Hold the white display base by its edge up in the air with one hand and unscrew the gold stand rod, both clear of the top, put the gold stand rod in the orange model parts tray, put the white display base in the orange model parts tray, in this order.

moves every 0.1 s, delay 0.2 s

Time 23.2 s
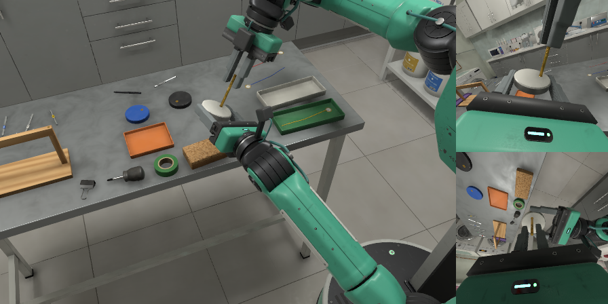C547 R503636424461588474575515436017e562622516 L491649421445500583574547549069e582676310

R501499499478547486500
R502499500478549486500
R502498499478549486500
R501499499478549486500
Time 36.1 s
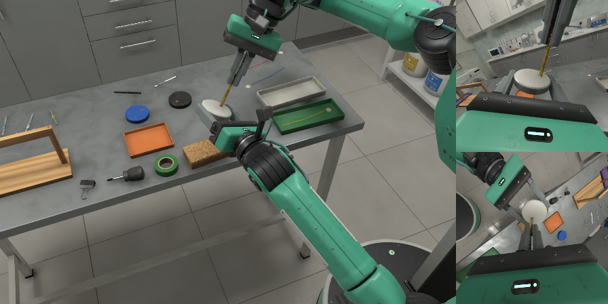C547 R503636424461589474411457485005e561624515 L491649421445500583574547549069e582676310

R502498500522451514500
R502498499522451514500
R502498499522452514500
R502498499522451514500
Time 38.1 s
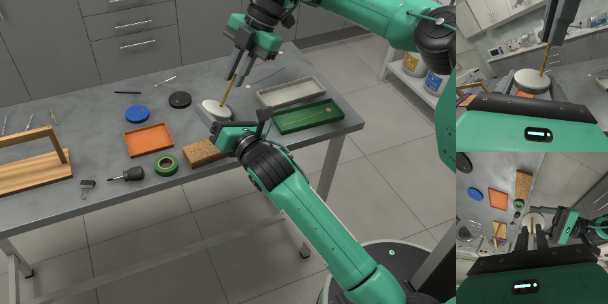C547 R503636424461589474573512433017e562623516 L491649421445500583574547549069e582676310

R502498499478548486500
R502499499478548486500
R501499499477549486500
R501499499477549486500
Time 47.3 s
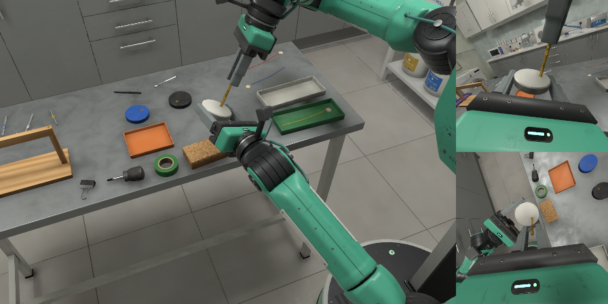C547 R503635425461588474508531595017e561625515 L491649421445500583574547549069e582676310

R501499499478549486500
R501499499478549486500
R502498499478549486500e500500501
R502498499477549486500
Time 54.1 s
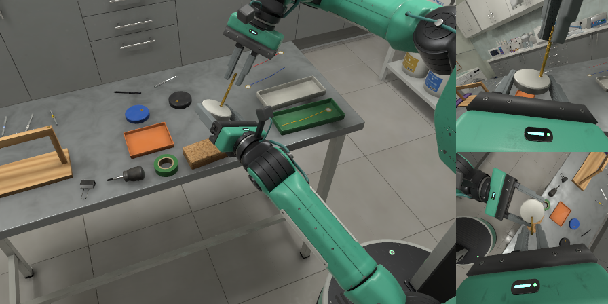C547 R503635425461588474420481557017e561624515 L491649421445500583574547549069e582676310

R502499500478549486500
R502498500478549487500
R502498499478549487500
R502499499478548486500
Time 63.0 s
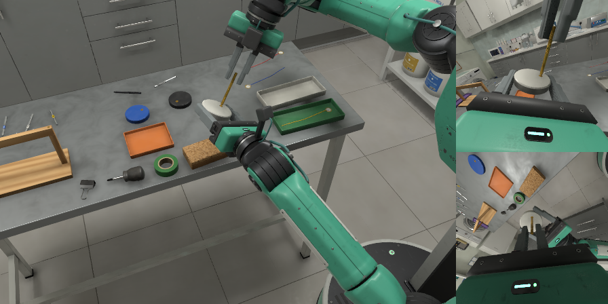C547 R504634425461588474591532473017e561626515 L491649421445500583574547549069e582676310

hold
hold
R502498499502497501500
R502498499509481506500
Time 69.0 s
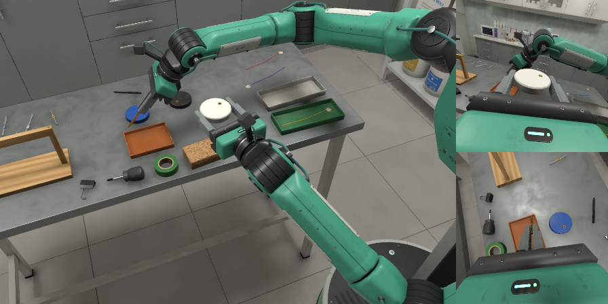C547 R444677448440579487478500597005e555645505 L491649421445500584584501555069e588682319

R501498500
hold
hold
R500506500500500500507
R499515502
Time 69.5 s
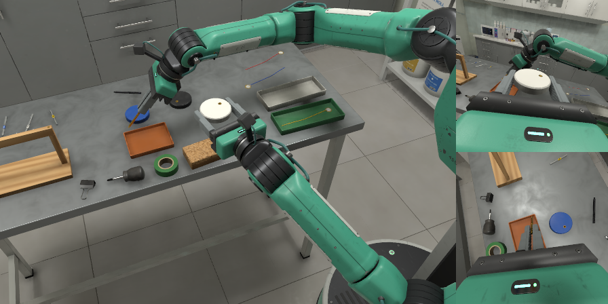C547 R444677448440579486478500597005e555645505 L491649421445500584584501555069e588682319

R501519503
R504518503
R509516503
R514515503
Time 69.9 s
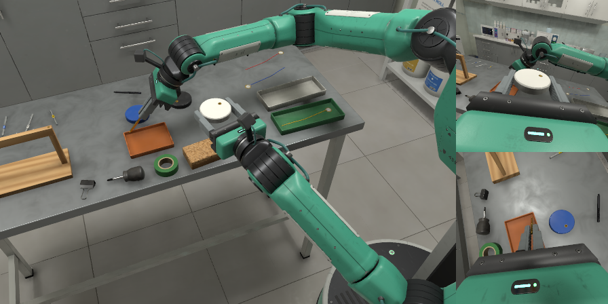C547 R444685450440579486478500597006e557647506 L491649421445500584584501555069e588682319

R515516502500500500507
R513517502
R509517501
R507515501
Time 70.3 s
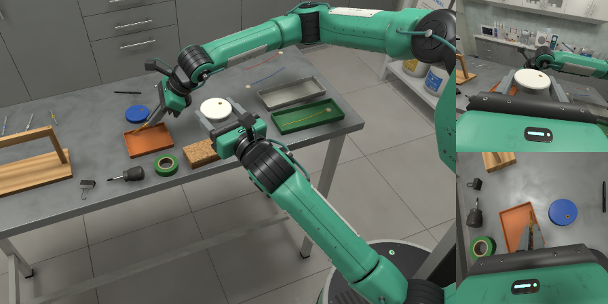C547 R449694451440579486478500597006e561647509 L491649421445500584584501555069e588682319

R505509500
R503502499500500500510
R502498499500500500507
hold
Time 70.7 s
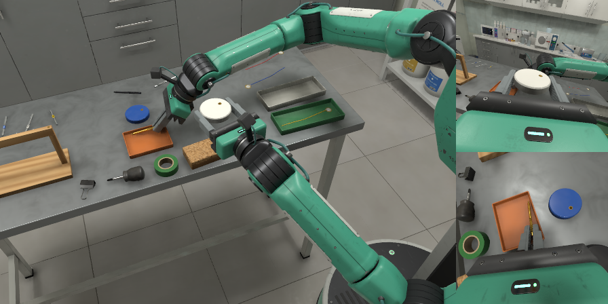C547 R451697451440579486478500597016e562647510 L491649421445500584584501555069e588682319

R501498500
hold
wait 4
R502486499
R504472498501499500540
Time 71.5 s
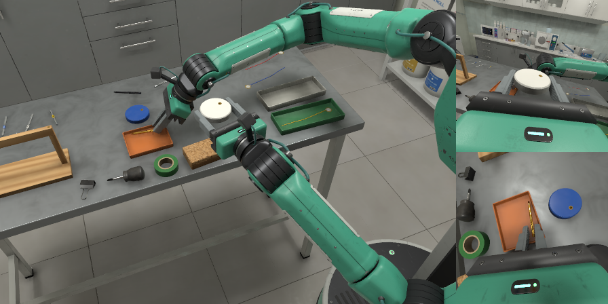C547 R451697451440579486478500597013e562647510 L491649421445500584584501555069e588682319

R512462496501498499540
R520458493501496499540
R525457491501494498540
R528459490501494498525
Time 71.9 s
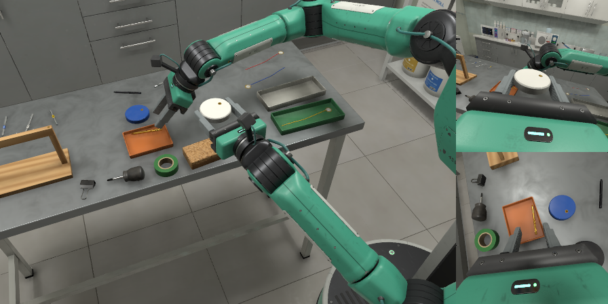C547 R455683450441579485475499597066e563640513 L491649421445500584584501555069e588682319

R528460490501494498500
R529460490501493498500
R529459490500493498500
R530459489500494497500
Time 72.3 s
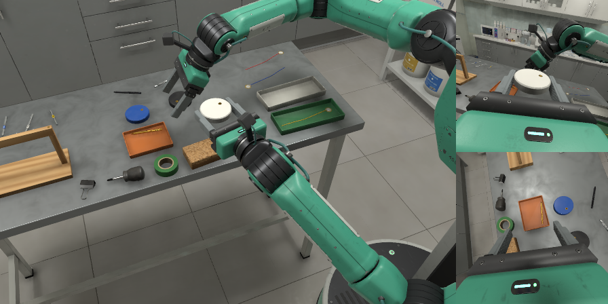C547 R468663445445581480464499593091e567628518 L491649421445500584584501555069e588682319

R530460489501494497500
R529461489501493498500
R530462486501493498500
R531465482501493497500
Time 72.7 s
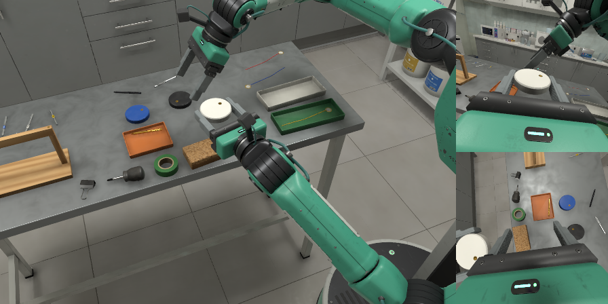C547 R479649442450583477457499590091e570619521 L491649421445500584584501555069e588682319

R531473474501493497500
R531482468501494498500
R527493464500495499500
R522500464500497499500
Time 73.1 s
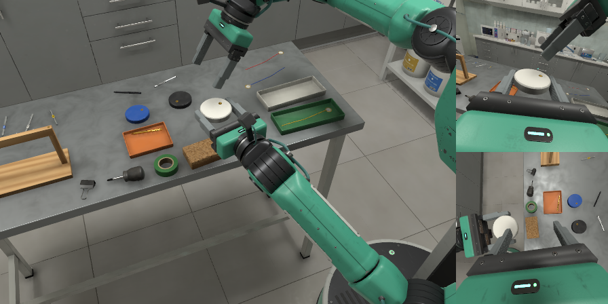C547 R492637431455585474448499586091e565624518 L491649421445500584584501555069e588682319

R516504471500498499500
R510503480500498499500
R506501490
hold
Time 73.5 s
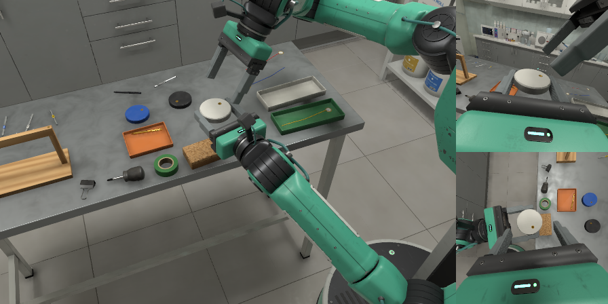C547 R498638419457586472445500583091e556632510 L491649421445500584584500555069e587682319

R502499499
hold
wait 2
R498507498500500500497
R494514496
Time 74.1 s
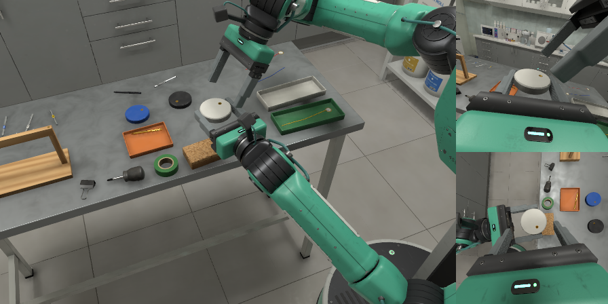C547 R499638418457586472445500583091e555633510 L491649421445500584584501555069e588682319

R492518495
R491518495
R493515496
R495511496
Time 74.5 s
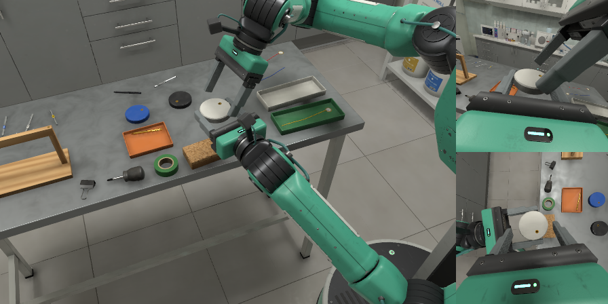C547 R494647417458586472445500583088e555636509 L491649421445500584584501555069e588682319

R498506497
hold
hold
R502498500500500500460
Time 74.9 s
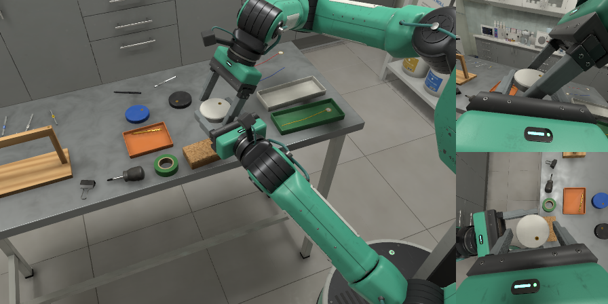C547 R493649416458586472445500583088e555637508 L491649421445500584584501555069e588682319

R501498500500500500460
R501499499500500501460
hold
hold
R502498500500500500460
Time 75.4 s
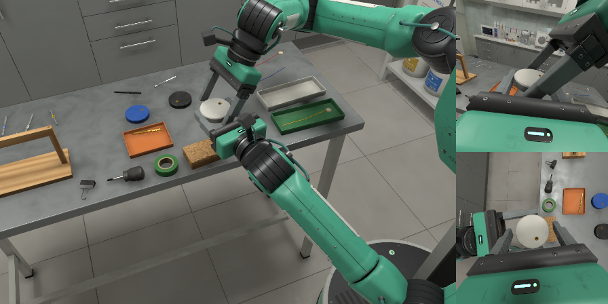C547 R493649416457586472445500583079e555637508 L491649421445500584584501555069e588682319

R502498500500500500490
R502498499500500500490
R502498499500500500490
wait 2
L501499499500500500523
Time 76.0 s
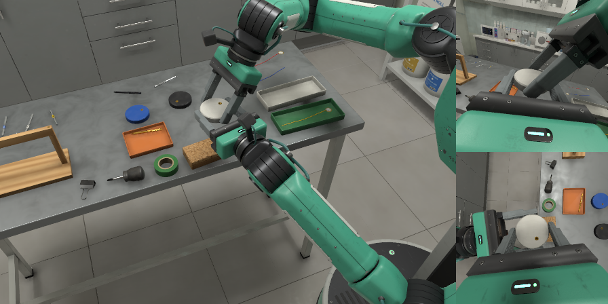C547 R493649416457586472445500583070e555637508 L491649421445500584584500555069e588682319

hold
hold
hold
R497499505 L505498496
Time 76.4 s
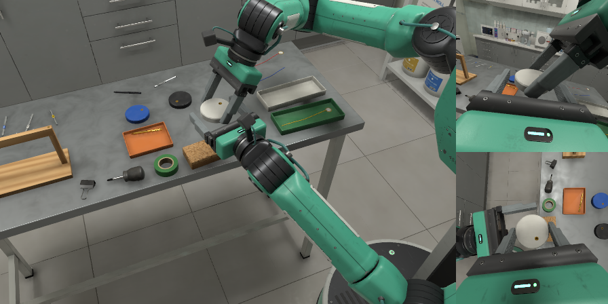C547 R493649416457586472445500583070e555637508 L491649421445500584584500555092e587682318

R489499516 L509497489
R483500521500502500500 L512496484
R481503521500506500500 L514495481
R480505517500511500500 L515495479
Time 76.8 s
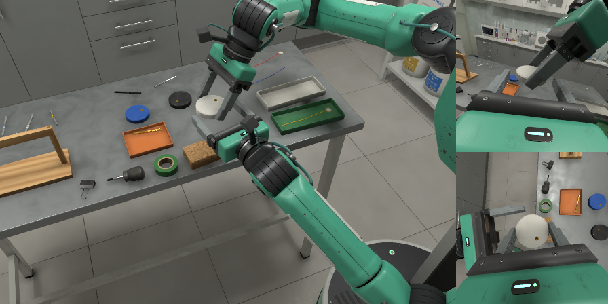C547 R488650423457586472447500584070e558635511 L494648416445500584584500555092e589684315

R479506514500515500500 L515495479
R479508511501518500500 L513496482
R479510510500519501500 L510496486
R478510509500520501500 L507497492
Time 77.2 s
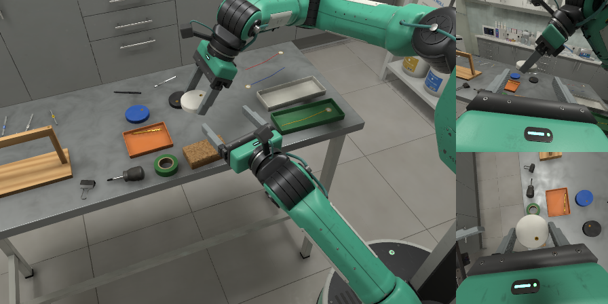C547 R478654429452586483467500595070e556637509 L500647407445500584584500555092e593688309

R479510509500520500500 L504498497
R479510508500519500500 L502499499
R479511508500519500500
R479510508500519501500
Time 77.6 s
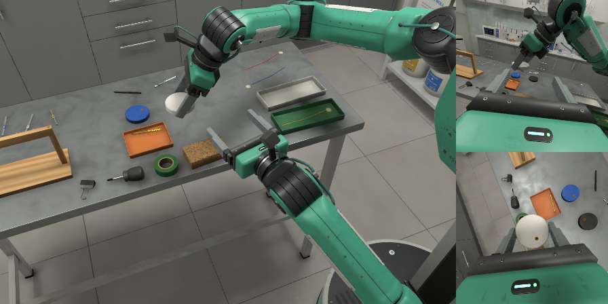C547 R469659432450586496493500600070e551643503 L500646406445500584584500555092e594689307

R480510508500519501500
R480510508500519500500
R480510508500519500500
R481511508500519500500
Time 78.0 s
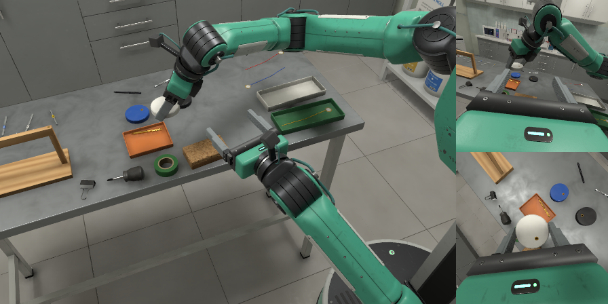C547 R459665436451587510521500598070e546648495 L501646406445500584584500555092e594689307

R483512507500519500500
R486513506500519500500e488500485
R489514505500518501500e488494488
R490519505500516501500e491494491
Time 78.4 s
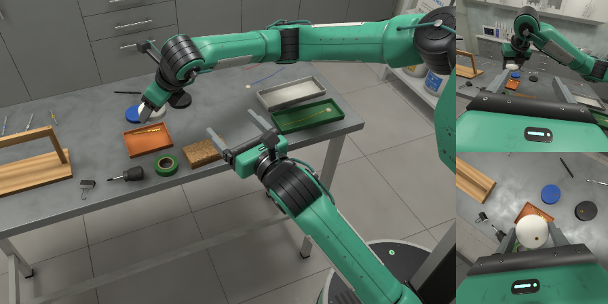C547 R451671439457587524548500588070e540650488 L500646406445500584584500555092e594689307

R491529504500513500500e493500490
R494530503500510500500e496508489
R498525501500507500500
R501515500500504500500
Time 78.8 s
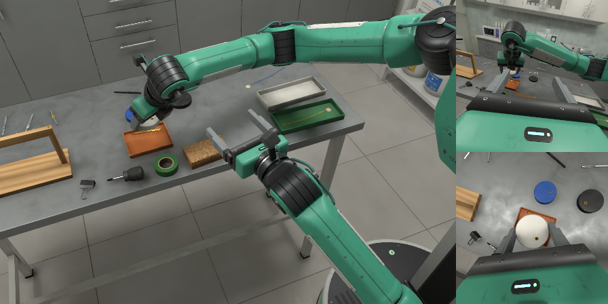C547 R446684442463587533566500575070e538650484 L500646406445500584584500555092e594689307

hold
hold
hold
hold
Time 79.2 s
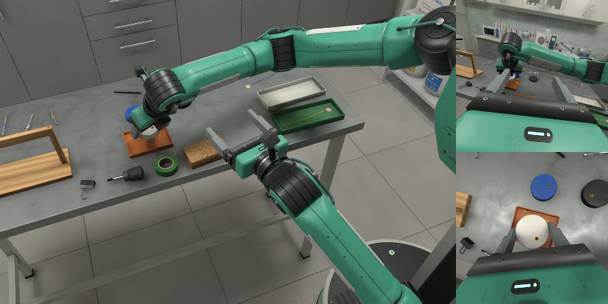C547 R446687442464587534568500573070e538652483 L500646406445500584584500555092e594689307

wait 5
R500505498
R498513498500499501500
R498515498
R499512498500499500500
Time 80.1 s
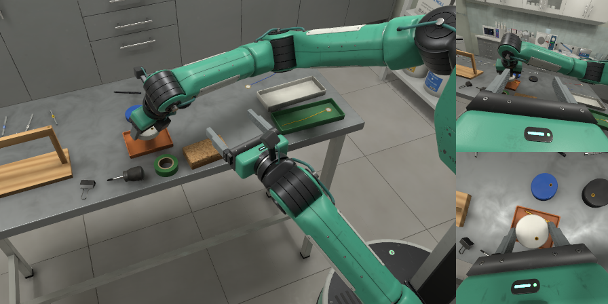C547 R446690441463587534567500574070e538653482 L501646406445500584584500555092e594689307

R500509498
R501508499
R502507500
R502506499
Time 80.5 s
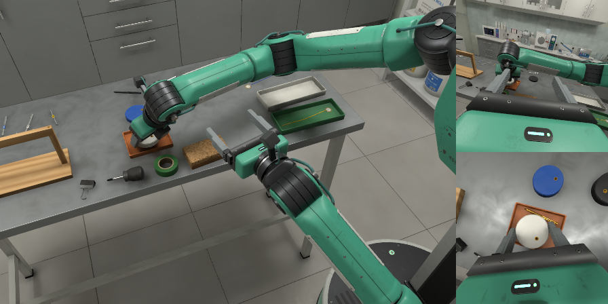C547 R445695441463587533567500574070e538654481 L500646406445500584584500555092e594689307

R501503499
R501500499500500500510
R501499500500500500507
hold
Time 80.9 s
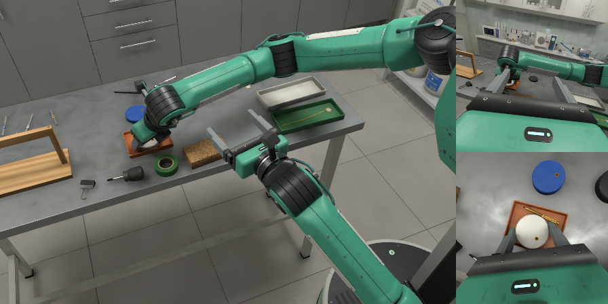C547 R445698441463587533567500574071e538655481 L501646406445500584584500555092e594689307

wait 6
R501500500
hold
hold
R502489500
R502478499500500501514
R504467496
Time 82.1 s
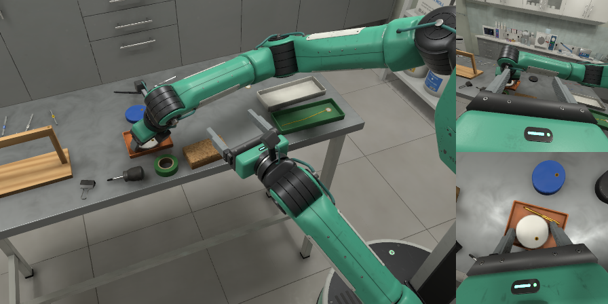C547 R445697441463587534567499574077e538655481 L501646406445500584584500555092e594689307

R508460493
R510457491e492479503
R511459491e492476504
R511463492e492476503
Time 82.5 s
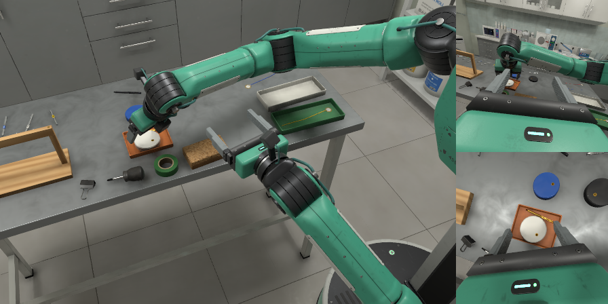C547 R447683439462586533567500574091e536648483 L501646406445500584584500555092e594689307

R510468492e493480501
R507475494e495485500
R506483495e496490499
R504491497
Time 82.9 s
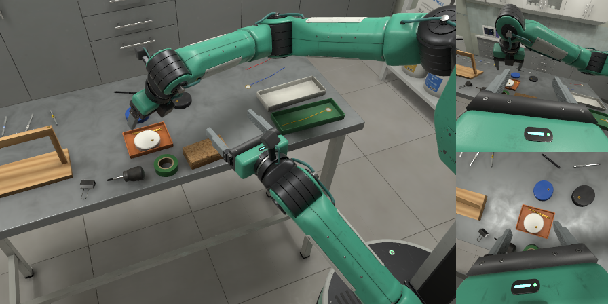C547 R451668436462586534567500574091e534640484 L501646406445500584584500555092e594689307

hold
R501499500
hold
hold
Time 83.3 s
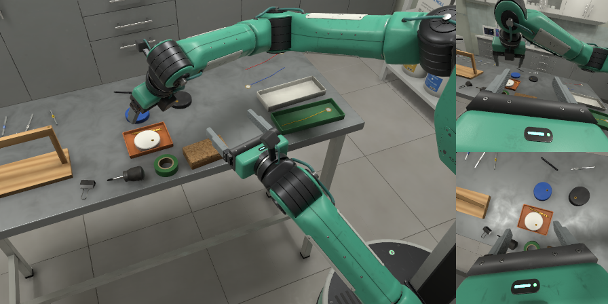C547 R451665435463586534567500574091e533638485 L500646406445500584584500555092e594689307

hold
hold
hold
hold
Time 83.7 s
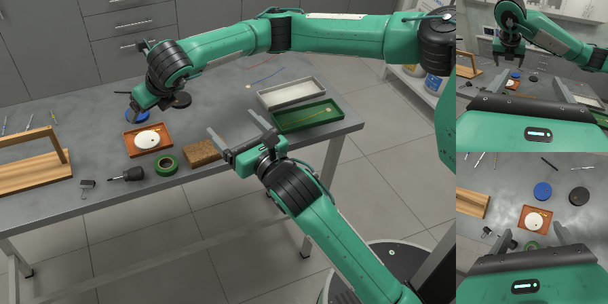C547 R451665435463586534567500574091e533638485 L501646406445500584584500555092e594689307

hold
hold
hold
hold
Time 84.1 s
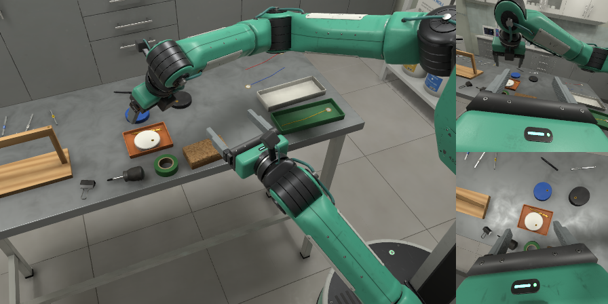C547 R451665435463586534567500574091e533638485 L501646406445500584584500555092e594689307

done
